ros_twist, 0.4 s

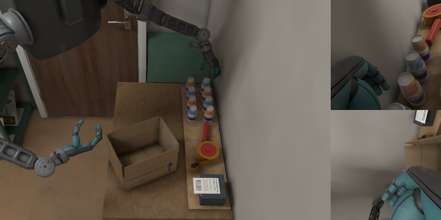R 299 -134 384, -41 79 45, 65 60 -47, 53, tips 15 13 124, 21 81 126, 4 81 125, -12 81 122. L 309 648 144, -1 -8 -100, -100 9 0, 55, tips 15 -12 124, 21 -82 125, 4 -82 125, -12 -83 121. Base. Camera 1010 -547 1398, -42 50 -76, 74 68 5

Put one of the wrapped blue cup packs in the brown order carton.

right_twist: {linear: {x: 0.000, y: 0.000, z: 0.000}, angular: {x: 0.00, y: 0.00, z: 0.00}}
right_gripper: {position: 0.053}
right_thumb: {thumb_x: 0.000, thumb_y: 0.000, thumb_z: 0.000}
right_index: {index_x: 0.000, index_y: 0.000, index_z: 0.000}
right_middle: {middle_x: 0.000, middle_y: 0.000, middle_z: 0.000}
right_ring: {ring_x: 0.000, ring_y: 0.000, ring_z: 0.000}
left_twist: {linear: {x: 0.003, y: -0.009, z: -0.063}, angular: {x: 0.00, y: 0.00, z: 0.00}}
left_gripper: {position: 0.056}
left_thumb: {thumb_x: 0.000, thumb_y: 0.000, thumb_z: 0.000}
left_index: {index_x: 0.000, index_y: 0.000, index_z: 0.000}
left_middle: {middle_x: 0.000, middle_y: 0.000, middle_z: 0.000}
left_ring: {ring_x: 0.000, ring_y: 0.000, ring_z: 0.000}
cmd_vel: {linear: {x: 0.000, y: 0.000}, angular: {z: 0.000}}
